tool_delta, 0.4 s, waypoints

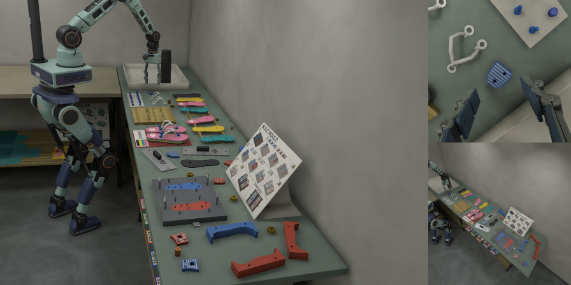R -332 742 2496, 1 100 0, -98 1 20, 66. Base. Camera 1559, 3 41 91, 100 -8 0

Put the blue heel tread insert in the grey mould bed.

R499500559
